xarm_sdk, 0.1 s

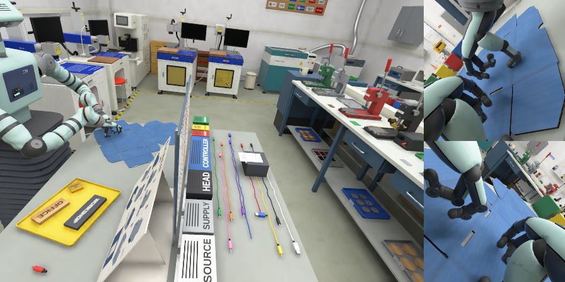R 446 88 854, 11 8 -99, 81 57 14, 28, tips 12 12 91, 13 67 92, 5 37 63. L 380 157 854, 18 -8 -98, -89 40 -20, 29, tips 15 -10 91, 13 -68 91, 5 -37 62. Base. Camera 921 -1039 1538, 7 86 -51, 99 -2 11
right.set_servo_cartesian([445.9, 87.8, 854.3, 172.1, 0.1, 125.1])
right.set_gripper_position(292)
right.move_thumb(12.3, 11.7, 90.7)
right.move_index(13.2, 67.5, 91.6)
right.move_middle(5.2, 36.6, 62.5)
left.set_servo_cartesian([380.3, 157.2, 853.7, -168.3, 0.0, -114.1])
left.set_gripper_position(310)
left.move_thumb(15.0, -10.1, 90.6)
left.move_index(13.3, -67.7, 91.3)
left.move_middle(5.2, -36.6, 62.4)
base.move(0.0, 0.0, 0.0)

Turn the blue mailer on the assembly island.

right.set_servo_cartesian([446.2, 87.8, 851.3, 171.9, 0.1, 125.1])
right.set_gripper_position(315)
right.move_thumb(12.7, 9.2, 91.5)
right.move_index(13.5, 67.5, 91.7)
right.move_middle(5.2, 36.8, 63.1)
left.set_servo_cartesian([392.0, 164.6, 850.2, -167.9, 0.2, -114.0])
left.set_gripper_position(307)
left.move_thumb(13.2, -10.1, 90.4)
left.move_index(13.2, -67.8, 91.3)
left.move_middle(5.2, -36.3, 62.5)
